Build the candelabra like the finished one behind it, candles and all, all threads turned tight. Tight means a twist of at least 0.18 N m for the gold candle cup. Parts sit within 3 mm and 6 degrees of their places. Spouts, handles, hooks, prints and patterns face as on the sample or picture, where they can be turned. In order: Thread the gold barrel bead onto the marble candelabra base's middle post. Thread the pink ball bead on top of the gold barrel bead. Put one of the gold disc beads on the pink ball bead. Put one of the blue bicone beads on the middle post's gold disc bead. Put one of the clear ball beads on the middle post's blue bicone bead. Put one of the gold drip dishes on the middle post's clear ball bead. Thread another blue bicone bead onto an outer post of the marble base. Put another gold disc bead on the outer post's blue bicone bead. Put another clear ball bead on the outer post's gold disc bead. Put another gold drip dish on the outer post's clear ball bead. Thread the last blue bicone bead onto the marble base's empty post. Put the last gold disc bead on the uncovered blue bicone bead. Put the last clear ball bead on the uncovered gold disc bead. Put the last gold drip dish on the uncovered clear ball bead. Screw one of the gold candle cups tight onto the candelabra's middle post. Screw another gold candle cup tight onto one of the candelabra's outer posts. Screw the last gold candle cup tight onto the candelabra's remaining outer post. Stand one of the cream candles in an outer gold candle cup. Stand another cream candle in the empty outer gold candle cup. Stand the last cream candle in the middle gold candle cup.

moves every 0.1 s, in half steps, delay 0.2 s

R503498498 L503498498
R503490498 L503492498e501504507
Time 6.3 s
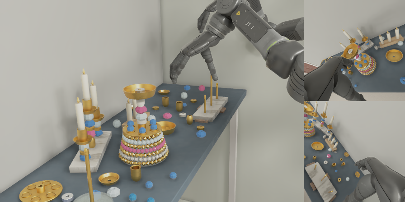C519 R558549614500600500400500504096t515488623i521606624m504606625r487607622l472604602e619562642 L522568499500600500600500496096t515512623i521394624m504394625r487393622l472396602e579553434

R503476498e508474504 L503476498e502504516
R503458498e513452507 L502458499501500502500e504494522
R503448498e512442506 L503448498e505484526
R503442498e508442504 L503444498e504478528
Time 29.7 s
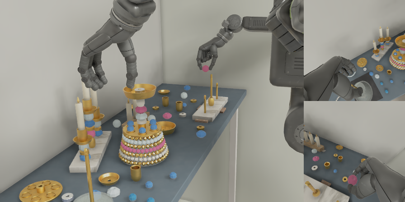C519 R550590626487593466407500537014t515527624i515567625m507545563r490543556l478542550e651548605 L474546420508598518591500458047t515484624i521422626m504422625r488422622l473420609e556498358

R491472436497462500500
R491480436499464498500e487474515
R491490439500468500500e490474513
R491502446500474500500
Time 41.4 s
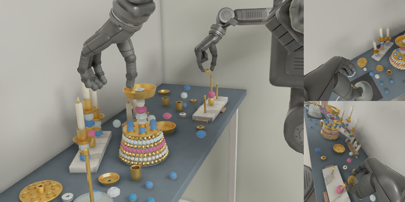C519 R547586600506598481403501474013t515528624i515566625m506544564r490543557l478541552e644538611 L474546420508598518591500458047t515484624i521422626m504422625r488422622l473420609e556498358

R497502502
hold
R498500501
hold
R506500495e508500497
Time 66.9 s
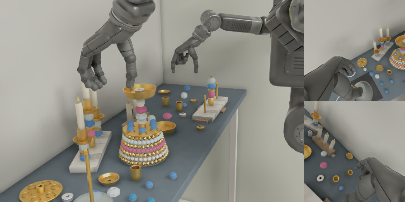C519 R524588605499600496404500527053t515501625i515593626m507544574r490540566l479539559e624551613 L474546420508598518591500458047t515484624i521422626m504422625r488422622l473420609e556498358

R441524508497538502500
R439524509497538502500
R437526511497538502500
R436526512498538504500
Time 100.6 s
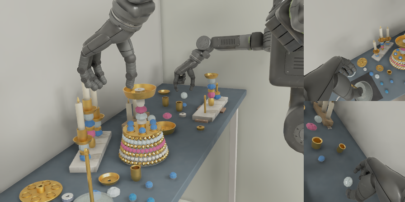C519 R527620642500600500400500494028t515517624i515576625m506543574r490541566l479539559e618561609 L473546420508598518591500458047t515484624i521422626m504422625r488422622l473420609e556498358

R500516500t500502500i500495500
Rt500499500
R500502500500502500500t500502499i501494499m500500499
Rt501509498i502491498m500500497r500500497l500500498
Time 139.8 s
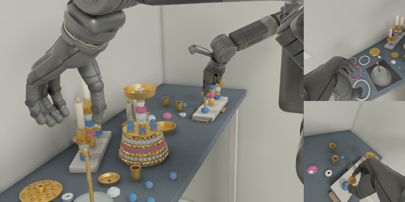C519 R542603577480598501507500600013t515526624i516565625m507544564r489543557l478541552e623533571 L464546376508598518591500458047t515484624i521422626m504422625r488422622l473420609e547498313

hold
R497514500
R498530501
R498540501
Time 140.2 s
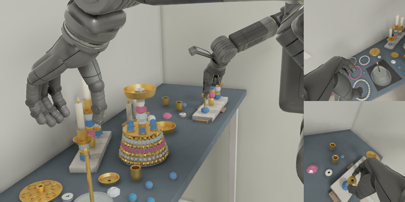C519 R542604577480598501507500600013t515526624i516565625m507544564r489543557l478541552e622533571 L464546376508598518591500458047t515484624i521422626m504422625r488422622l473420609e547498313

R498540501
R500538500
R500532500
R500520500
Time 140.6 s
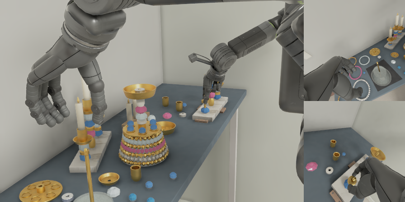C519 R542612578480598501507500600013t515526624i516565625m507544564r489543557l478541552e620536571 L464546376508598518591500458047t515484624i521422626m504422625r488422622l473420609e547498313

R498506501
hold
Rt500507498i500492498
Rt500506499i500494499
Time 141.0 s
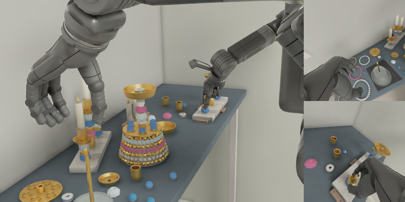C519 R542616577480598501507500600013t515526624i516565625m507544564r489543557l478541552e619538571 L464546376508598518591500458047t515484624i521422626m504422625r488422622l473420609e547498313

Rt500502500i500498500
R498500501500502500500t500499500i501501500
Rt500499500i501501500
R498498501t500498500i500502500
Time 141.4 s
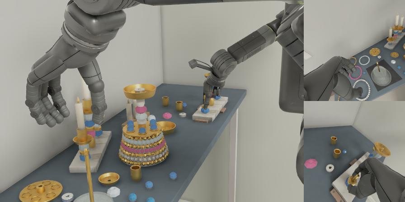C519 R542616577480598501507500600014t515526624i515565626m507544564r489543557l478541552e619538571 L464546376508598518591500458047t515484624i521422626m504422625r488422622l473420609e547498313

R498478501t500497500i500503500
R500454500500498500500t500494500i500507500m500500502r500499501l500500501
R501442502t500492500i500510500m500499505r500498504l500500503
R496442501t500494500m500500506r500500504l501498505
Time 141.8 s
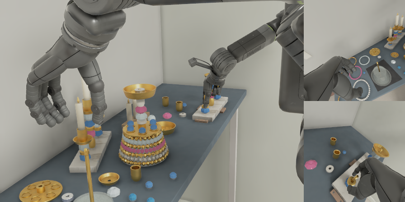C519 R542613577480598501507500600018t515523624i516568626m507544564r489543557l478541552e620537571 L464546376508598518591500458047t515484624i521422626m504422625r488422622l473420609e547498313

R472450499500504497500m500500506r500500504
R439464497499510496500m500500505r500501503l500500502
R409488497498518491500r500500502l500500502e389534507
R395510498499526488500r500500502e360538499
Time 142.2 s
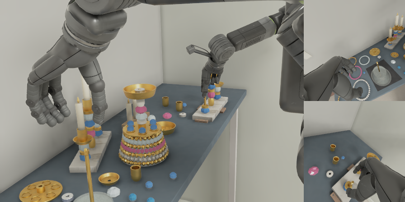C519 R539602577481598502509500600029t515516624i515577626m507544572r490542562l478539557e621534571 L464546376508598518591501458047t515484624i521422626m504422625r488422622l473420609e546498313

R389522497497532487500l501499502
R391528496497532487500r500499501
R392532498497530487500r500499501
R396536497496526488500
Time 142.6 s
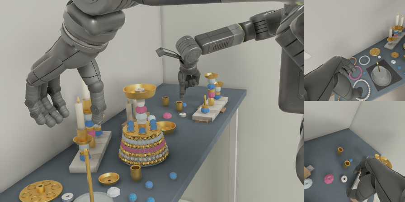C519 R518604577489599503528501596029t515516624i515577626m507544574r490542565l478539559e595542571 L463546376508598518591500458047t515484624i521422626m504422625r488422622l473420609e546498313

R403538492495520491500r500499501
R413540486497512492500
R433536486
R456528489500502497500
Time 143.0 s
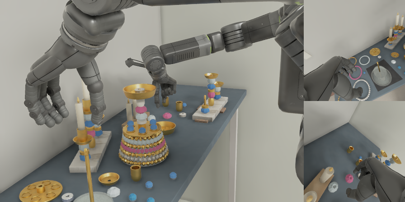C519 R497612575498600500543501590030t515516624i515577626m507544574r490540566l479539560e567549560 L463546376508598518591500458047t515484624i521422626m504422625r488422622l473420609e547498313

R481514495
hold
hold
R502500503
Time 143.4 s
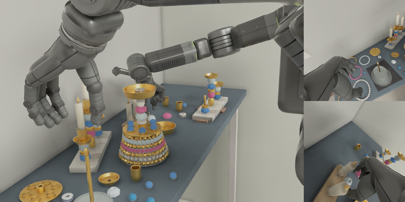C519 R488617572501600500545500589030t515516624i515577626m507544574r490540566l479539560e554552550 L463546376508598518591500458047t515484624i521422626m504422625r488422622l473420609e547498313

R501502502t500503500i499497500
R501514502i500497500
R502526503t500508499i500492499m500500499r500500498l500500499
R505532504t500501500i500498500m500500501r501500500l501500500
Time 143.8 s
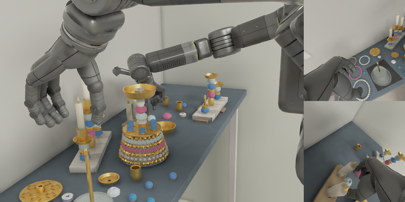C519 R489617572500600500545500589028t515517624i515576626m507544574r490540566l479539560e554552550 L463546376508598518591500458047t515484624i521422626m504422625r488422622l473420609e547498313

R504530502t500505499i500494499m499500500r500500499l500500499
R504524502t500499500i500501500m500500501r500500501l500500501e496504495
R501516502
hold
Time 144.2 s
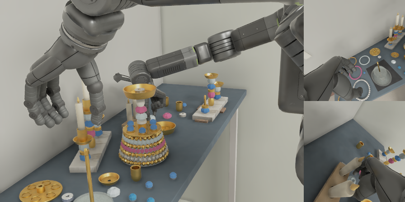C519 R489624573500600500545500589020t515522624i515570625m506543574r490540565l479539559e554555549 L463546376508598518591500458047t515484624i521422626m504422625r488422622l473420609e547498313

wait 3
R501500502
Rt500504500i500496500
hold
R501498502500498500500i500496500
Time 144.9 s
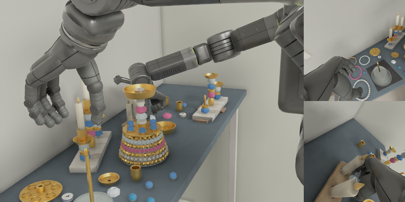C519 R489625573500600500545500589022t515521624i515572625m507544574r490540566l478539560e553555548 L463546376508598518591500458047t515484624i521422626m504422625r488422622l473420609e547498313

Rt500503500i500496500
hold
R501500502498498501500t500501500i500498500
Rt501506499i501493498m500500498r500500499l501500498
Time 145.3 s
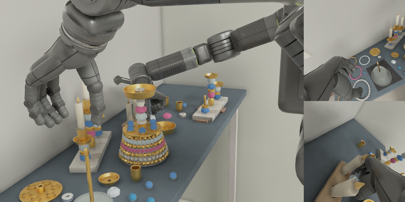C519 R489625573500600500544500590017t515524624i515568625m507544574r490540566l478539560e553555548 L463546376508598518591500458047t515484624i521422626m504422625r488422622l473420609e547498313

Rt501511498i502488497m500500497r500500497
Rt501513497i502487496m500500497l501500497
Rt501514497i501487497m500500497r500500497
Rm500500497r500500497l501501497
